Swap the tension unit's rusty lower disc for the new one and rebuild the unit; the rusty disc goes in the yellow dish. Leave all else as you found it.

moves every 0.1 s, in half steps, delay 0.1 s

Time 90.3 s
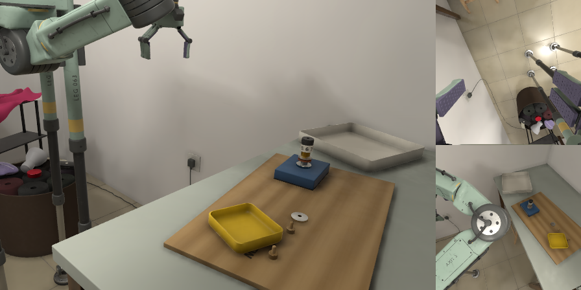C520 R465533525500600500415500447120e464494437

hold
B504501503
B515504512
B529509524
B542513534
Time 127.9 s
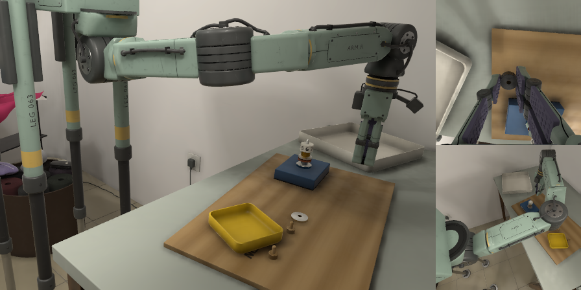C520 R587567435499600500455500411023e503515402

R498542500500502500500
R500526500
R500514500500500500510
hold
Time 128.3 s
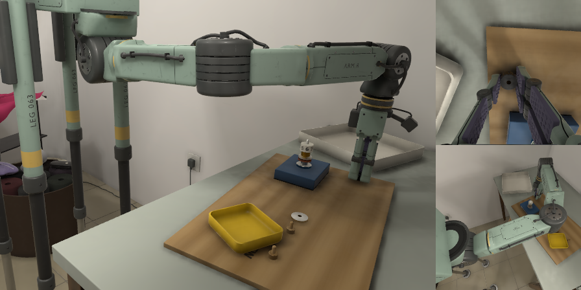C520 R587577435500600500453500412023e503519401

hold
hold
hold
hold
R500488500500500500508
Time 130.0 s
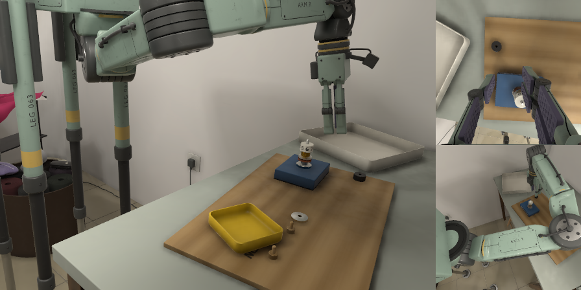C520 R566550437521597489453500412042e484503389

R434510502496500494500
R456514502498500496500
R476516502498500496500
R490512502
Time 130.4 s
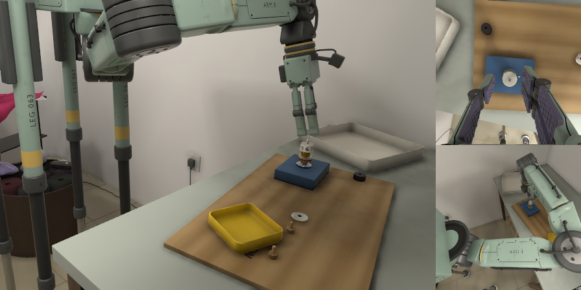C520 R554552437526596486453500412042e473503384

hold
hold
hold
R500508498
R500518498500502500500
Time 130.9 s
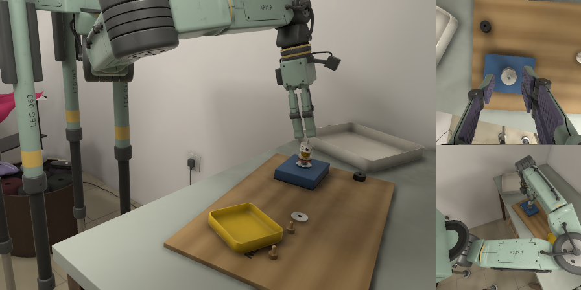C520 R553553437527595486453500412042e472503383

R500526498
R502530500502504500497
R502526500
R500518500500500500475
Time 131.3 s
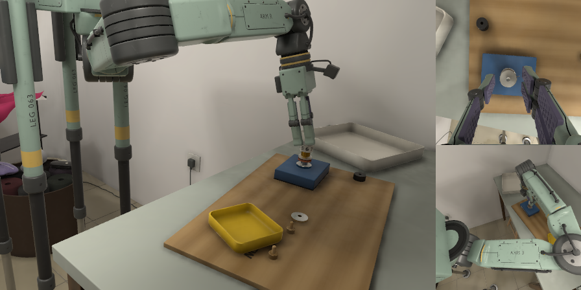C520 R553558437526595486452500412040e472506382

R500510500
R500502500498496500500e498496500
Re498490502
hold
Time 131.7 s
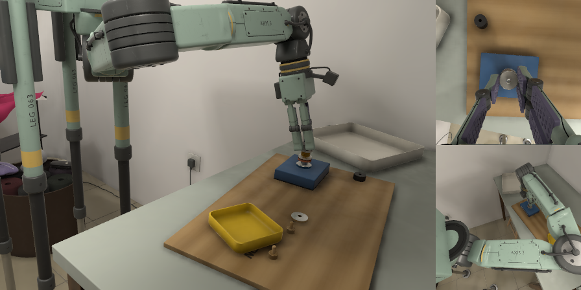C520 R553561437526595486452500412027e472507382

R500500500
hold
hold
R500490500
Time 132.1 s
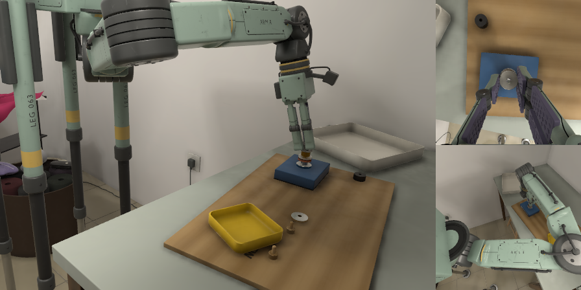C520 R553561437526595486453500412026e472506382

R500480500
R500466500
R498460498
R492464490
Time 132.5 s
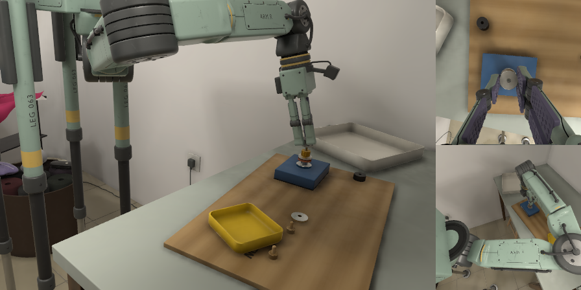C520 R553557437526595486453500412025e472504383

R486474478
R474484460
R464492444e436504478
R454498432e420510474
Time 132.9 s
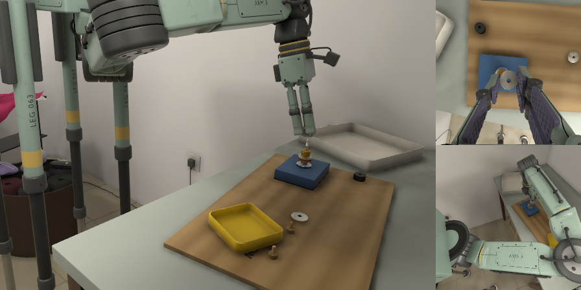C520 R550551432526595486453500412025e467503381

R452506428e418518476
R458522438e428526480
R470540454e448530486
R482562472e466534488
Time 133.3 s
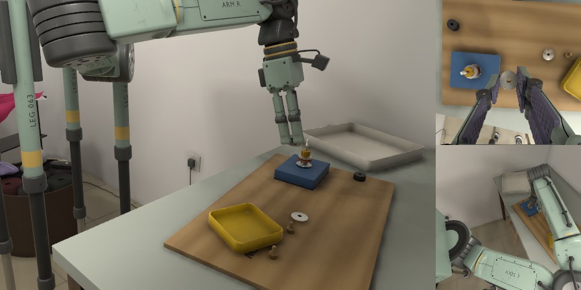C520 R540552418527595486453500412025e450507376

R490576486e482538490
R496578494e496540494
R500570498e498536494
R500552500e498526496
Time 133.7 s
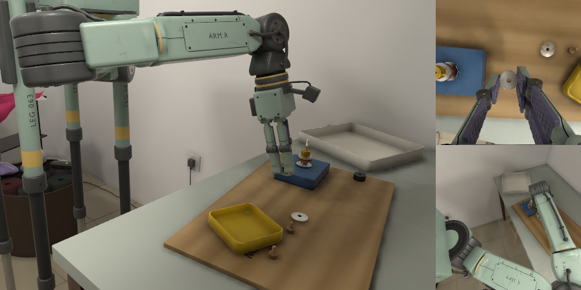C520 R538567414526595486453500412025e445515374

R500538500e500518498
R500524500e498510498
R500512500500500500510
hold
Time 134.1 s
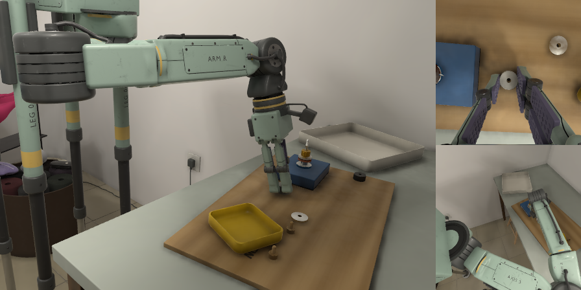C520 R538576414526595486453500412025e446519374

R500502500
hold
hold
hold
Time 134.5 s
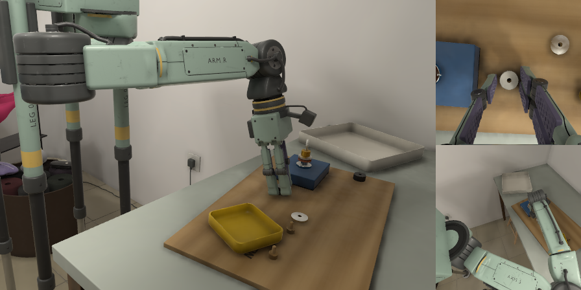C520 R538577414527595486453500412035e446519374

R500486500
R500470500
R500450500
R500434500
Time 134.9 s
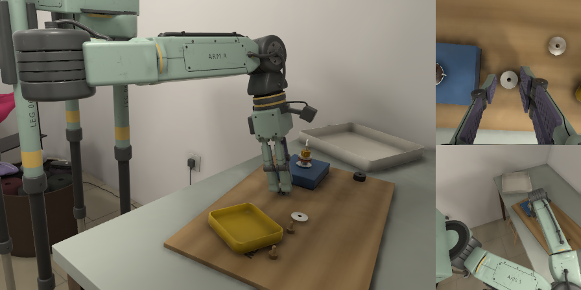C520 R538574414526595486453500412036e446518374

R502420504502500502500e504458506
R508412512e516452510
R520428528e538456514
R530452544e554466516
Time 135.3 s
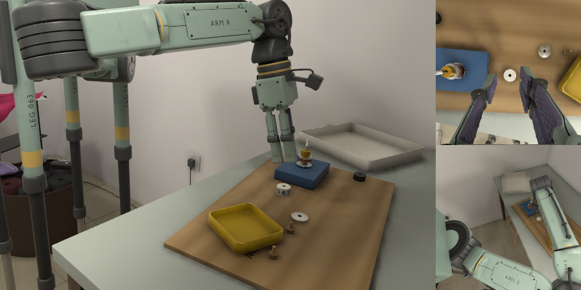C520 R538560415526596486453500412036e447510375

R542476562500500502500e574472520
R550492574e586478526
R550502574e584484528
R540508560e566492524
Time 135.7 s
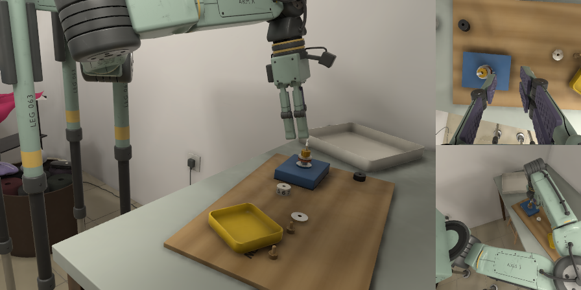C520 R547550427525596487453500412036e462503379

R526514540502500500500e542498516
R514516522
R506512508
hold
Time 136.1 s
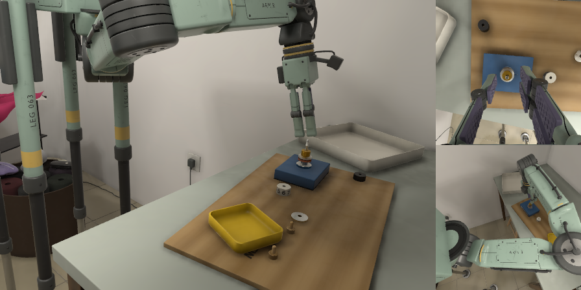C520 R553553437524596487453500412036e472502383

hold
hold
hold
R500510500
R500524502
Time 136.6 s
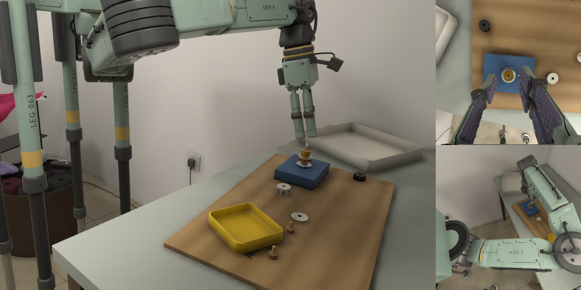C520 R553554437524596487453500412036e472503383

R500536502500502500500
R500542500500504500495
R500538500
R500528500500500500475
